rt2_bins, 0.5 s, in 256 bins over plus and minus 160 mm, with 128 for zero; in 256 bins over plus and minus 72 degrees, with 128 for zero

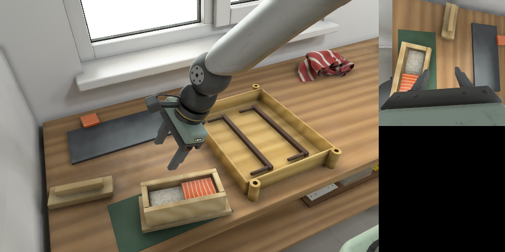R 338 -414 932, 38 -21 -90, 5 -97 25, 65. Base. Camera 469 43 1384, -30 -72 -63, -91 41 -3

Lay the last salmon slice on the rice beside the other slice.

0 166 40 130 94 161 162 105 128 128 128
